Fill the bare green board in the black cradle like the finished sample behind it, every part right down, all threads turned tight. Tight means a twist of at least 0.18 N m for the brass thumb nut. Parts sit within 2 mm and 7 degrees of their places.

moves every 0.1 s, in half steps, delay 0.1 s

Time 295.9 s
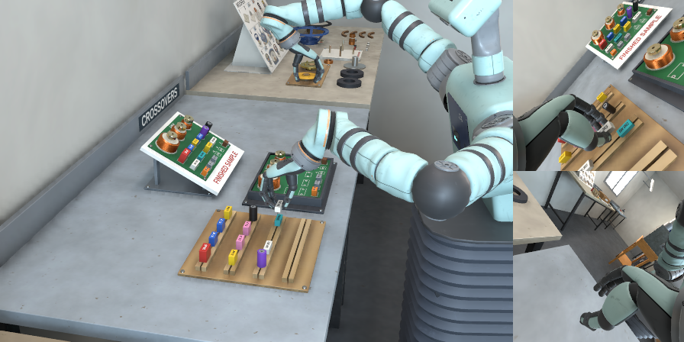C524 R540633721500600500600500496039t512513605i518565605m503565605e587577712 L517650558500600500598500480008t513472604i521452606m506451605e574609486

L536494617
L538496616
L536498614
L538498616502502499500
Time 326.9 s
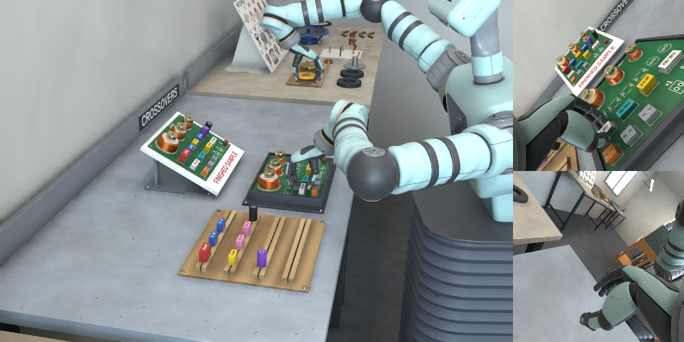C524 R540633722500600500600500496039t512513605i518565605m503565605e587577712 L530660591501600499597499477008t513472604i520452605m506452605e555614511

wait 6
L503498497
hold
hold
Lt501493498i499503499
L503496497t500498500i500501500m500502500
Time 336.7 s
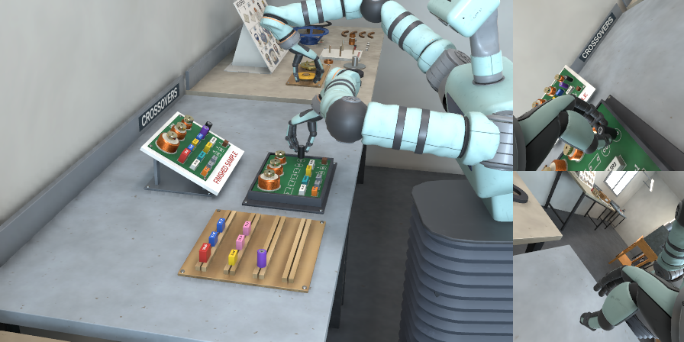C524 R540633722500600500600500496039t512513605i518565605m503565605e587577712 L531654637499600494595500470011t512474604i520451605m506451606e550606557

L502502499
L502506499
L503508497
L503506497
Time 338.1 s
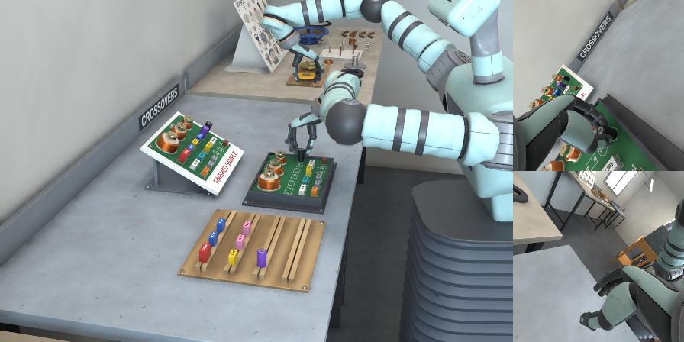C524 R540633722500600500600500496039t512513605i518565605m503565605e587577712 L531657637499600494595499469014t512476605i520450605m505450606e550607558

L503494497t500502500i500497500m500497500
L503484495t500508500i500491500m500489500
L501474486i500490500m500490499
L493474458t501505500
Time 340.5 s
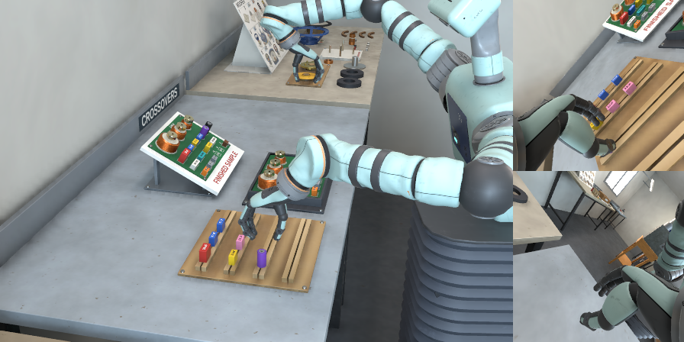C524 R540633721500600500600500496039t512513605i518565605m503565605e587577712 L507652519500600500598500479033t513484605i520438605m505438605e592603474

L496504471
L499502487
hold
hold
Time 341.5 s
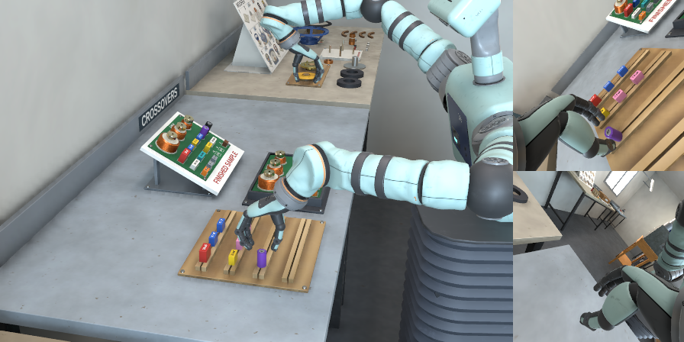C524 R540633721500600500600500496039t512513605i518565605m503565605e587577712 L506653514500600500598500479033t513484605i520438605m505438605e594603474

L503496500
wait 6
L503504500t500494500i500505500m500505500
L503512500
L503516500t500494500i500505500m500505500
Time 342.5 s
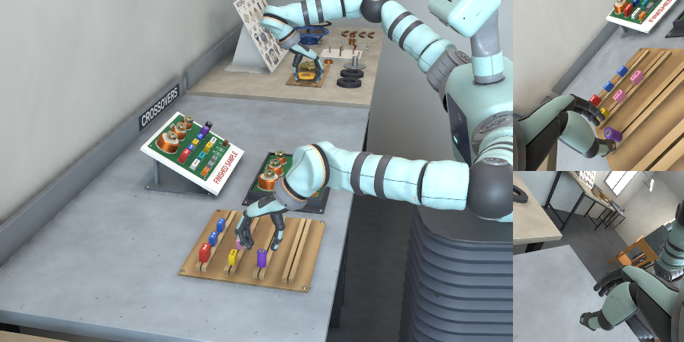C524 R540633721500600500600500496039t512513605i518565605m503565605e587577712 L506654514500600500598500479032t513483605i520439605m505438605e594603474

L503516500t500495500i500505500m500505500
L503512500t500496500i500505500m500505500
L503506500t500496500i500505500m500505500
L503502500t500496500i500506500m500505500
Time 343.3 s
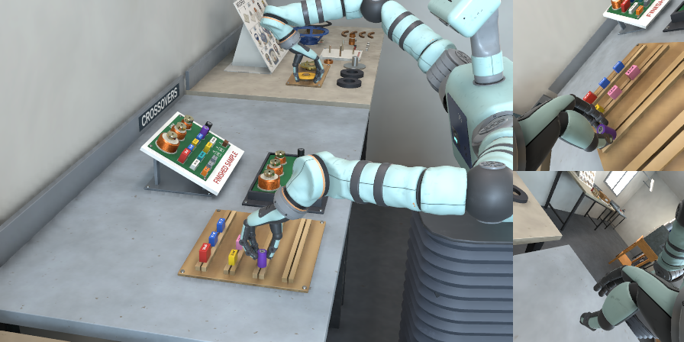C524 R540633722500600500600500496039t512513605i518565605m503565605e587577712 L506658514500600500598500479013t513475605i520450606m505449606e594605473

L503496500t501488496i499502498m500504498
L503482500t501492498m500503499
L503466503t500492498i499504499m500504499
L506450519m500505498
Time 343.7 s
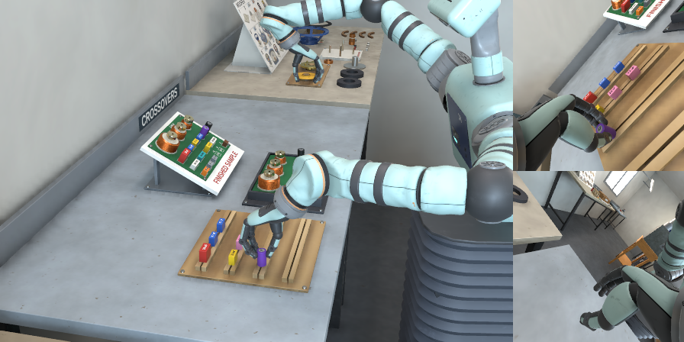C524 R540633721500600500600500496039t512513605i518565605m503565605e587577712 L506656514500600500598500479011t513473604i520450605m505448605e594604473

L511442543
L518454578
L521476606t501491498
L525490619t501490497i499505498m500506498
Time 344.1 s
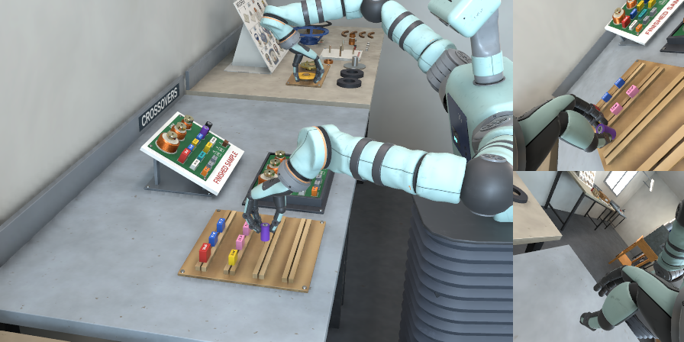C524 R540633721500600500600500496039t512513605i518565605m503565605e587577712 L509646527500600500598500479011t513473604i520450605m505448605e589603476

L526494621t501489497
L526496621
L526496621
L526496621
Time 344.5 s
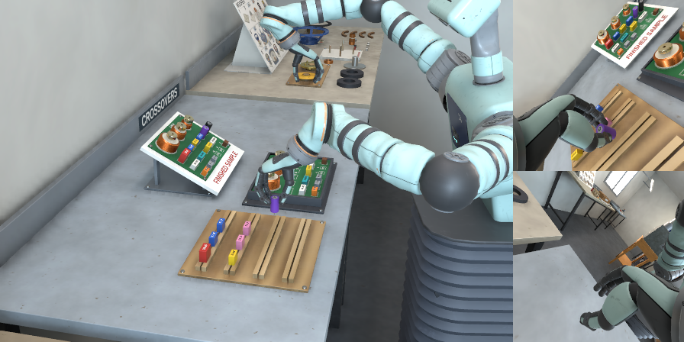C524 R540633722500600500600500496039t512513605i518565605m503565605e587577712 L514646553500600499598500479011t513473604i520450605m506449605e574605486

L526496621
L526498621e431494588
L526498621
L528496619
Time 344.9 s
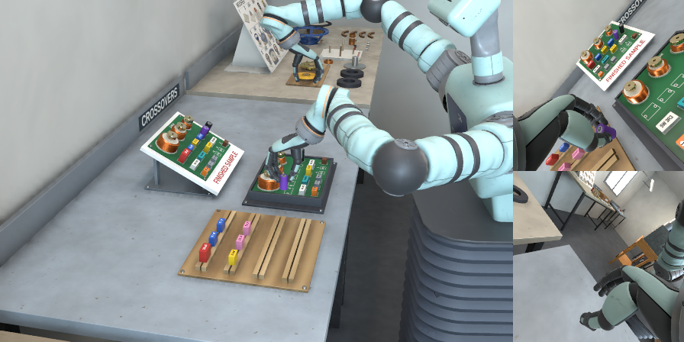C524 R539633722500600500600500496039t512513605i518565605m503565605e587577712 L519646580500600499598500479011t513473604i520450605m506449605e559604505

L528496619
L526496618
L526498618
L525500611
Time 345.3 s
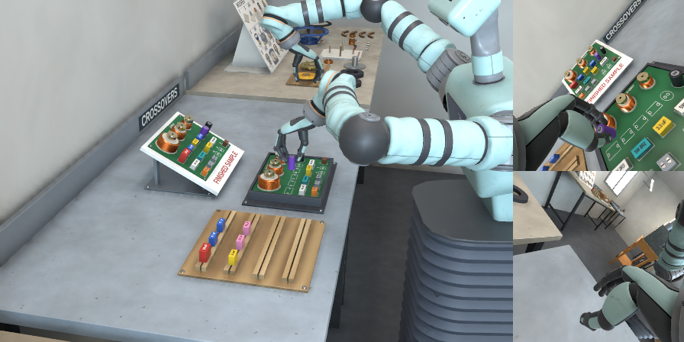C524 R540633722500600500600500496039t512513605i518565605m503565605e587577712 L524646604501600499598499479011t513473604i520450605m506449605e551601524

L523504602
L519514579
L515524553
L507528526
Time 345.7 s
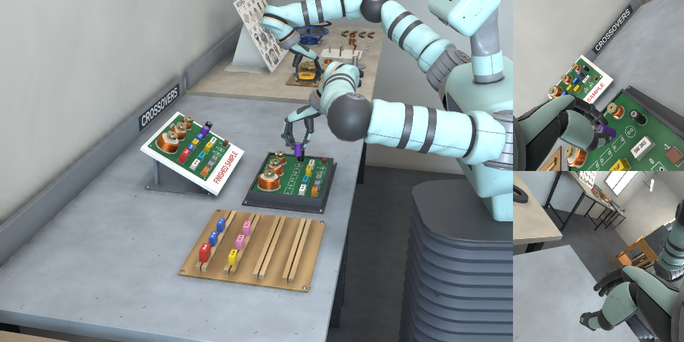C524 R540633722500600500600500496039t512513605i518565605m503565605e587577712 L529649628501600499598499479011t513473604i520450605m506449605e549602549

L502526506
L502514496
L502502496501500502500
hold
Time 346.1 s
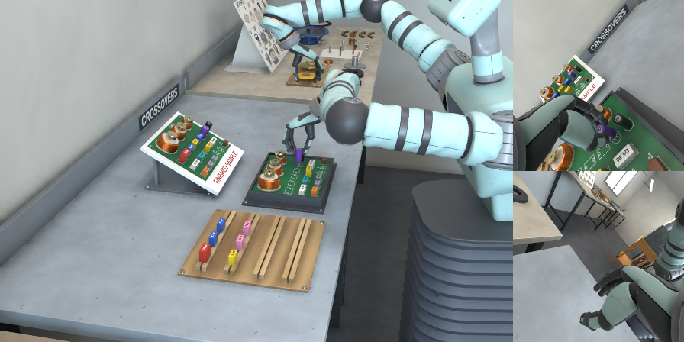C524 R539633722500600500600500496039t512513605i518565605m503565605e587577712 L530654630500600500598499479011t513473604i520450605m506449605e549604550

hold
hold
hold
L502498496
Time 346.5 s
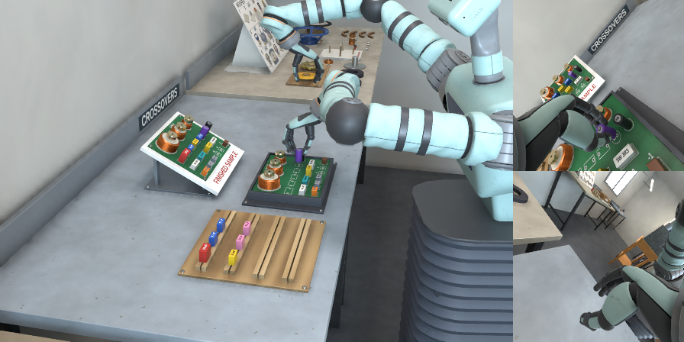C524 R540633722500600500600500496039t512513605i518565605m503565605e587577712 L530654630500600500598500479011t513473604i520450605m506449605e549604550

L503498495
L502496496
Lt502489496i499504499m499507497
hold
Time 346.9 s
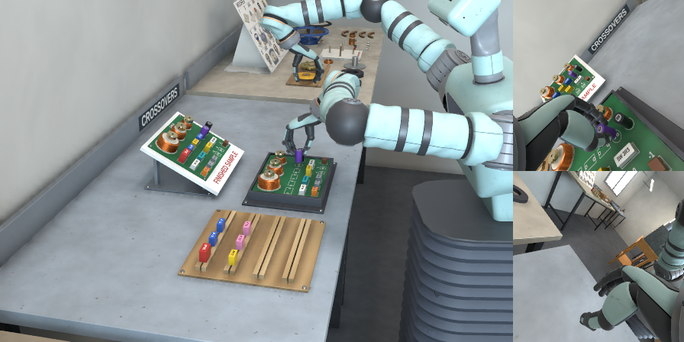C524 R540633722500600500600500496039t512513605i518565605m503565605e587577712 L529654629500600500598500479011t513473604i520450605m506449605e549604549

hold
hold
hold
hold
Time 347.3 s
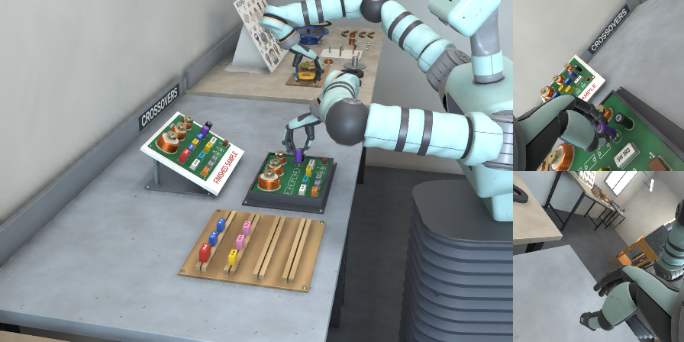C524 R540633722500600500600500496039t512513605i518565605m503565605e587577712 L529654629500600500598500479011t514472604i520450605m505449605e549604549

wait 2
L505500496498508501500
L506502498498514501500t500490497i499506498
hold
L503500497
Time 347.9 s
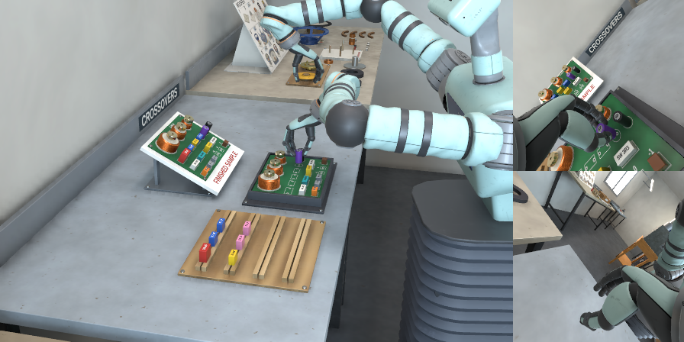C524 R540633722500600500600500496039t512513605i518565605m503565605e587577712 L530654629499600499597500474011t514472604i520450605m505449605e549605548

L502502499
L502506499
L503508497
L503508497
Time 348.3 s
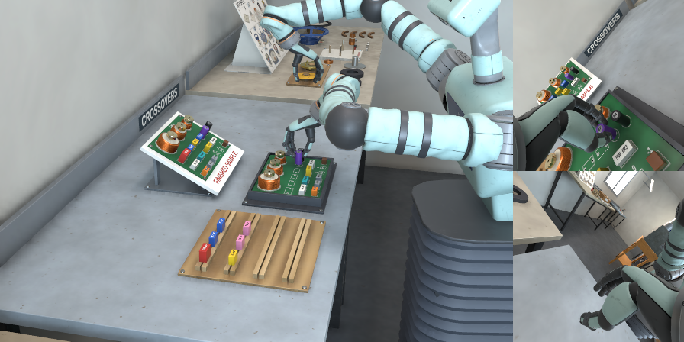C524 R540633722500600500600500496039t512513605i518565605m503565605e587577712 L530656629499600499596500473011t514473604i520450605m505449605e549607548

hold
Lt499490497
hold
hold
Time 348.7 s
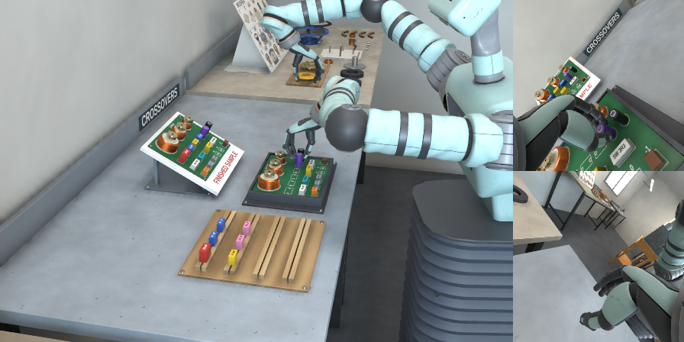C524 R540633722500600500600500496039t512513605i518565605m503565605e587577712 L530657629499600499596500473010t514473604i520450605m505449605e549607548

hold
Lt499495499i500502500m500503499
Lt501500500i500499500m500501500
L503496497t500501500m500499500
Lt500501500i500498500m500498500
Lt500502500i500498500m500497500
L502496499t500503500i500497500m500497500
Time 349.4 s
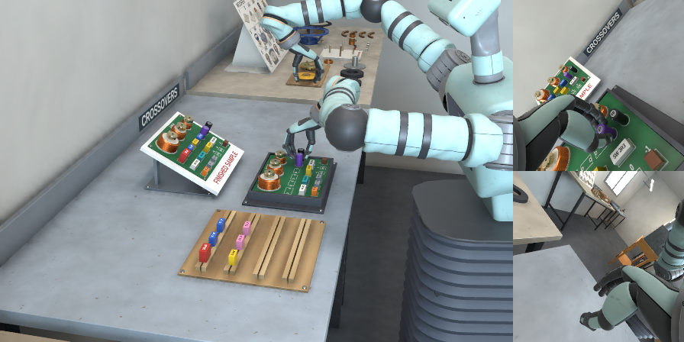C524 R540633722500600500600500496039t512513605i518565605m503565605e587577712 L530657629499600499596500473014t514475604i520449605m505448605e549607548

L502484499t499506500i500493500m500494500
L500468494t499505500
L489460472t499503500
L474458446
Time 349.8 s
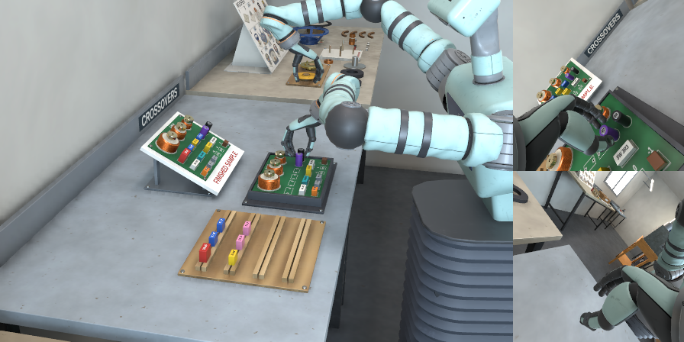C524 R540633722500600500600500496039t512513605i518565605m503565605e587577712 L530654629499600499596500473024t513479605i520443605m505443605e549605548

L457470418
L446484399500498500500e506518407
L443494390
L443498390500496500500
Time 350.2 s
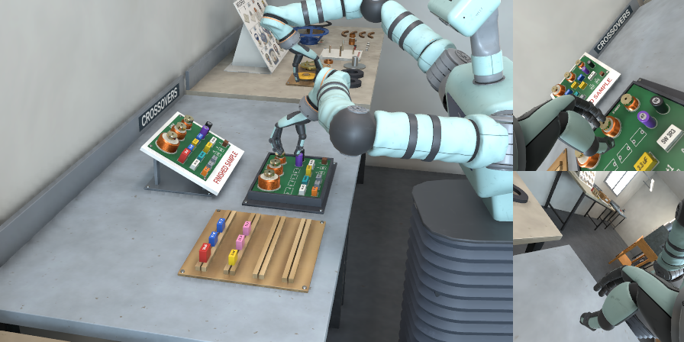C524 R540633722500600500600500496039t512513605i518565605m503565605e587577712 L521648613499600500596501473027t513480605i520441605m505441605e549604532

L442496391
L442496391500496500500
L443498390
L443498390500496500500
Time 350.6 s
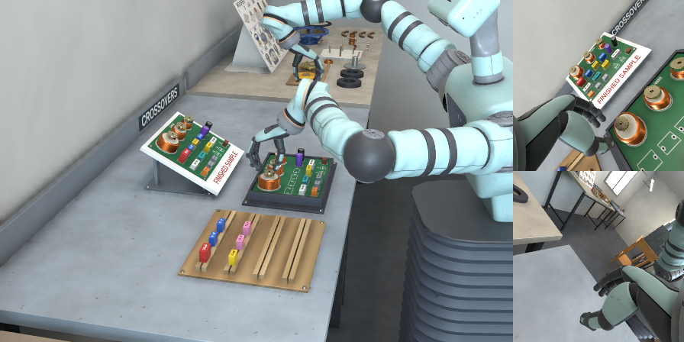C524 R540633722500600500600500496039t512513605i518565605m503565605e587577712 L507648589500600500597500476027t513480605i520441605m505441605e555608512

L442498391
L443498393500496500500
L447500397
L451506405
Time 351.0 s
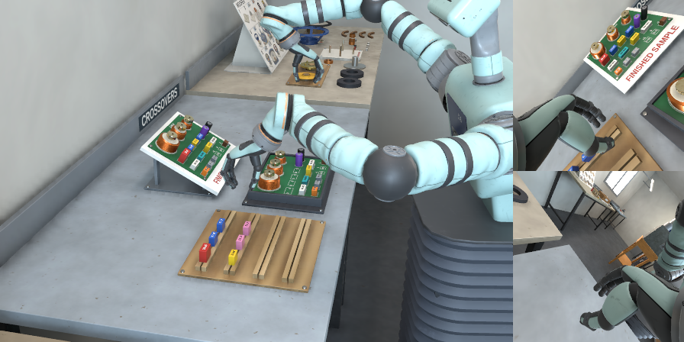C524 R540633722500600500600500496039t512513605i518565605m503565605e587577712 L493648563500600500598500478027t513480605i520441605m505441605e563610498

L462516427498498501500
L475528450
L488530474
L496524493
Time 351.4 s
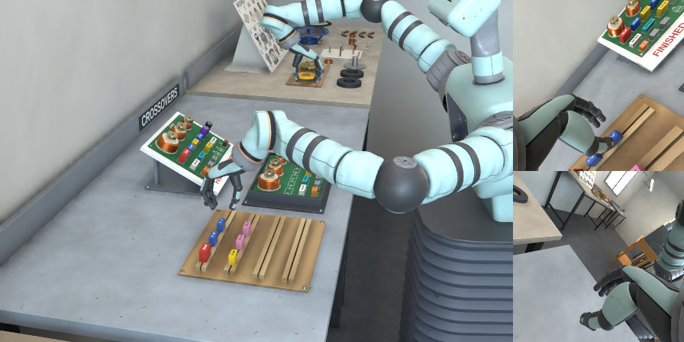C524 R540633722500600500600500496039t512513605i518565605m503565605e587577712 L485653548500600500598500479027t513480605i520441605m505441605e565614495

L503514500
hold
hold
L503496500
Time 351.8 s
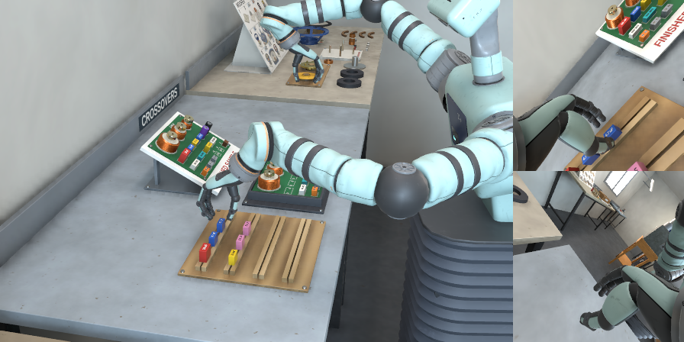C524 R540633722500600500600500496039t512513605i518565605m503565605e587577712 L485656548500600500598500479027t513480605i520441605m505441605e565615495

hold
hold
L503496500
L503496503
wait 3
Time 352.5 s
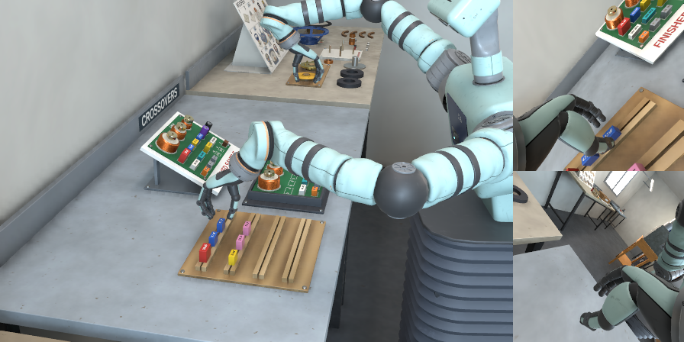C524 R540633722500600500600500496039t512513605i518565605m503565605e587577712 L485656548500600500598500479027t513480605i520441605m505441605e565615495

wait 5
L504506499t500494500i500506500m501505500
L504516499
L503518497i500506500m500505500
L502516499t500496500i500506500m500505500
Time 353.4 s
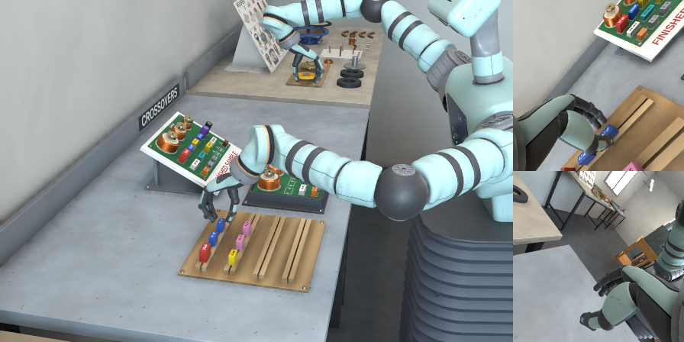C524 R540633722500600500600500496039t512513605i518565605m503565605e587577712 L485659548500600500598500479017t513475605i520447606m506446605e565616495

L503508500t500496500i500506500m500505500
Lt500496500i500506500m500505500
Lt500495500i500507500m500505500
Lt499500500i499501499
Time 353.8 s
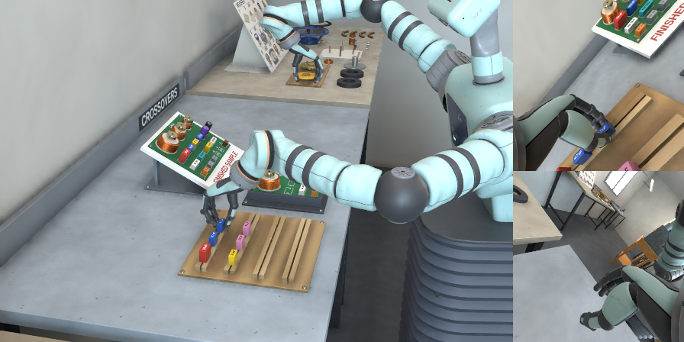C524 R540633722500600500600500496039t512513605i518565605m503565605e587577712 L485660548500600500598500479010t513473605i521451606m506450606e565617495

Lt500495498i499504498m500502499
Lt501491497i498505498m499503498
Lt501487496i499506498m499504498
L502494499m500504498
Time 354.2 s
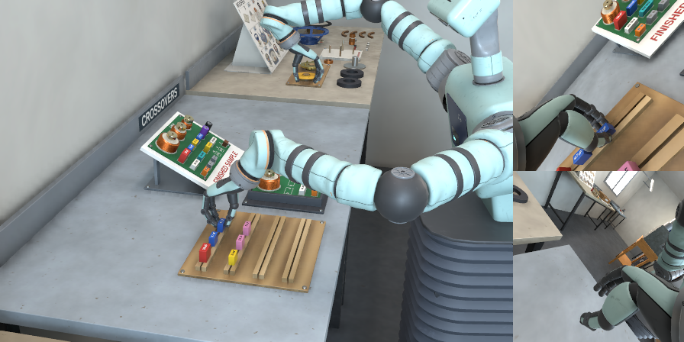C524 R540633722500600500600500496039t512513605i518565605m503565605e587577712 L485660548500600500598500479008t513472604i520452606m505451605e565617495

L502482499i498508497
L503466500m500505497
L508442506m499505498
L516428521
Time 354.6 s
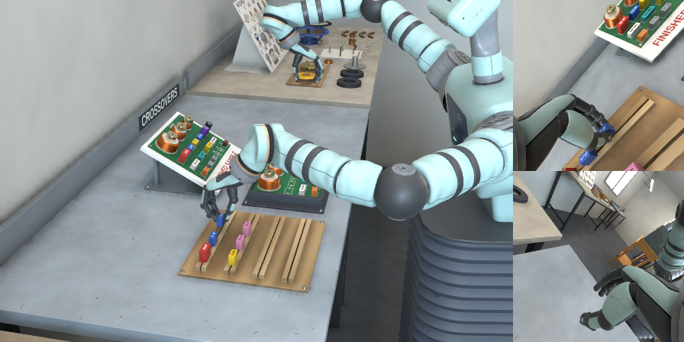C524 R540633722500600500600500496039t512513605i518565605m503565605e587577712 L485656549500600500598500479008t512472604i520452606m506451605e565615495

L533438553
L552460587
L563480602
L564492606
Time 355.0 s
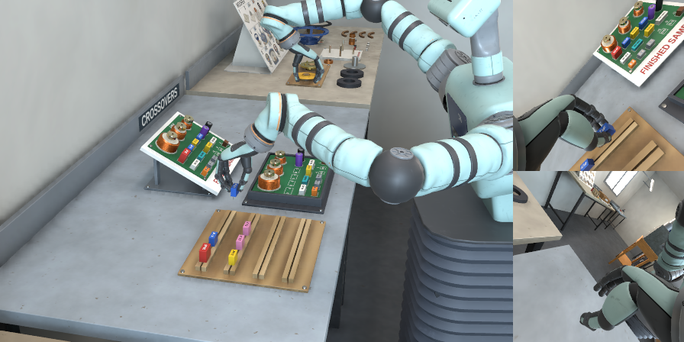C524 R540633722500600500600500496039t512513605i518565605m503565605e587577712 L493645563500600500598500479008t512472604i520452606m505451605e563609498

L564496606
L565496605e468484560
L565496605e469482567
L564498603e469484577
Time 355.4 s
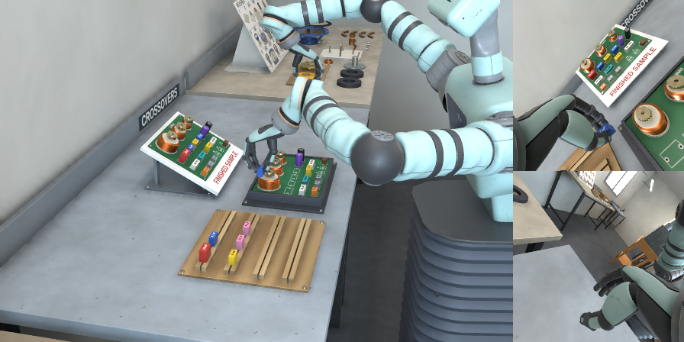C524 R540633722500600500600500496039t512513605i518565605m503565605e587577712 L507644586500600499598500479008t512472604i520452606m505451605e556606509

L565498605
L564498603
L560504599
L555514587
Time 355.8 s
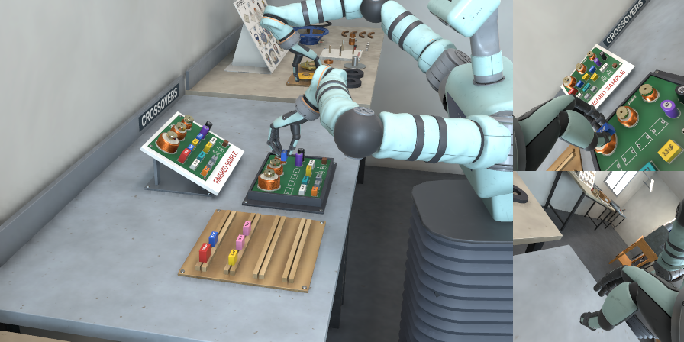C524 R540633722500600500600500496039t512513605i518565605m503565605e587577712 L522645612500600499598500479008t512472604i520452606m505451605e550601532

L539530559
L522544531
L509542511
L504530502
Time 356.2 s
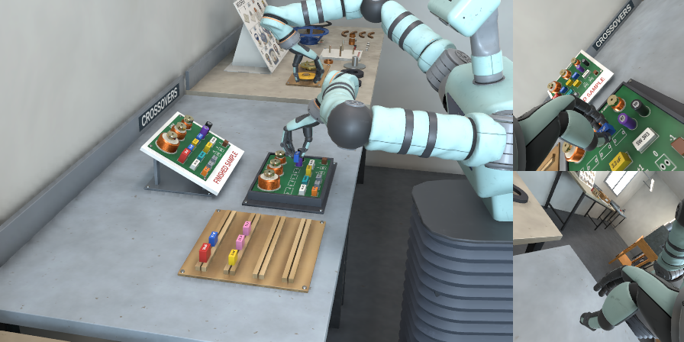C524 R540633722500600500600500496039t512513605i518565605m503565605e587577712 L528654621500600499598500479008t512472604i520452606m505451605e549604541

L503514497
hold
hold
hold
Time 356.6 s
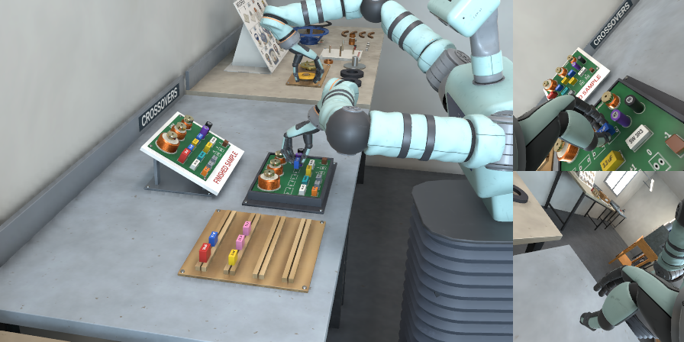C524 R540633722500600500600500496039t512513605i518565605m503565605e587577712 L528656621500600500598500479008t512472604i520452606m505451605e549606542

hold
hold
hold
L502496496
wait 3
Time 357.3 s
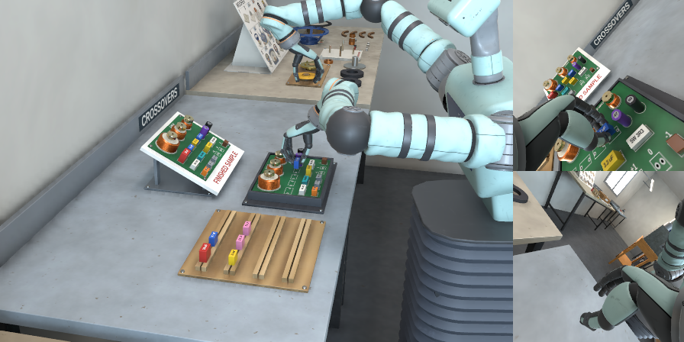C524 R540633722500600500600500496039t512513605i518565605m503565605e587577712 L528656621500600500598500479008t512472604i520452606m505451605e549606541

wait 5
L502498499500498500500
L500500500500494500500
hold
L504500499
L504502499
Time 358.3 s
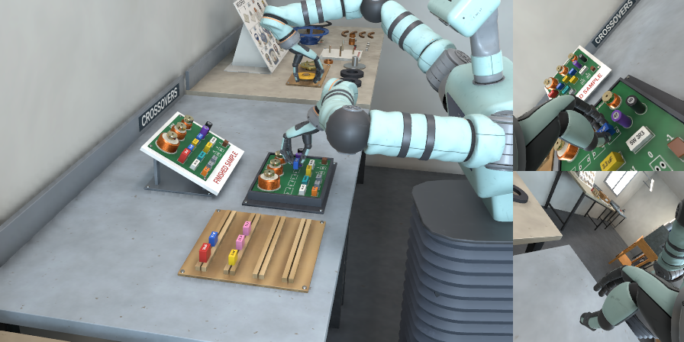C524 R540633722500600500600500496039t512513605i518565605m503565605e587577712 L528656621500600499598500482008t512472604i520452606m505451605e549606542

L503506497i499507498
L502508499
L502506499
L503502497
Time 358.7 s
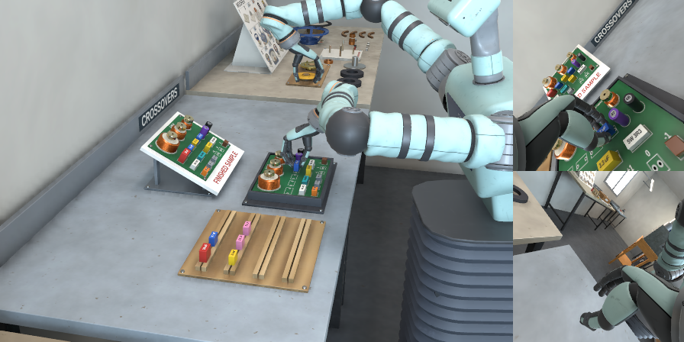C524 R540633722500600500600500496039t512513605i518565605m503565605e587577712 L528658621500600499598500482008t512472604i520452606m505451605e548607542

L503500497
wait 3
L502496499t501494499i499503499m500503499
Lt500499500i500500501m500501500
Lt500501500i500499500m500499500
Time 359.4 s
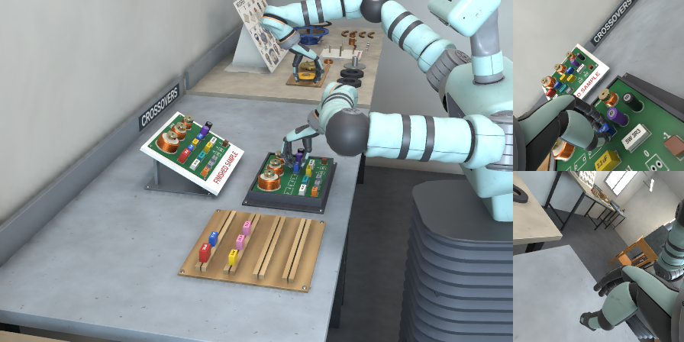C524 R540633722500600500600500496039t512513605i518565605m503565605e587577712 L528659621500600499598500482008t512472605i520452606m505451605e548607542

L503496497t500501500i500498500m500498500
Lt500502500i500496500m500497500
L503494497t500503500i500497500m500497500
L502484499t500508500i500490499m500492500
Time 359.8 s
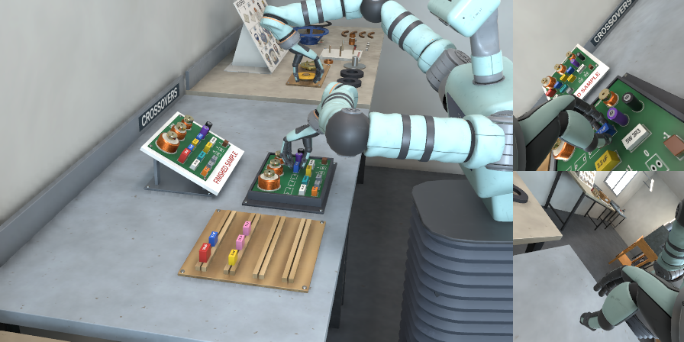C524 R540633722500600500600500496039t512513605i518565605m503565605e587577712 L528659621500600499598500482013t512474605i520449607m505449606e548607542

L500470494t501506500
L496456480i500493499
L491450460
L479462428
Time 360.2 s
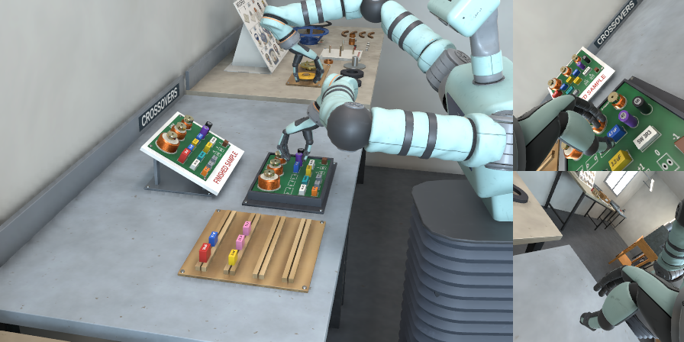C524 R540633722500600500600500496039t512513605i518565605m503565605e587577712 L527652619500600500598500482027t513480605i520441605m505442606e549604540

L470476402
L465490390
L465494387i500501500
L465498387500502500500
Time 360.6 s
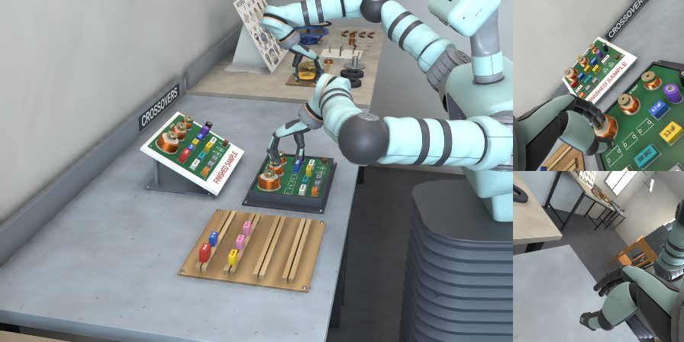C524 R540633722500600500600500496039t512513605i518565605m503565605e587577712 L520648597500600500598500482027t513481605i520440605m505441606e552602521

L466498389
L465496387
L465496387
L463498388
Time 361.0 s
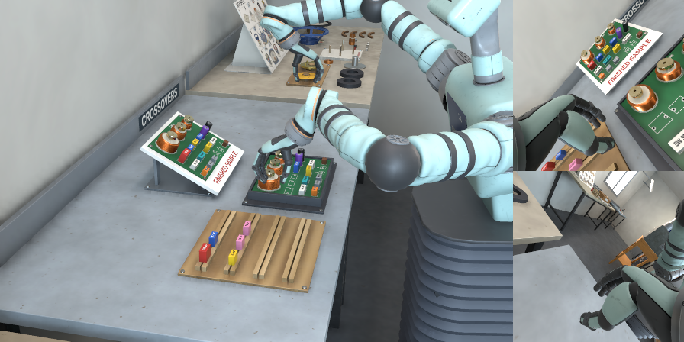C524 R540633722500600500600500496039t512513605i518565605m503565605e587577712 L510648570500600500598500481027t513481605i520441605m505441606e564605496

L463498388500502500500
L466498389
L466498389
L465498390
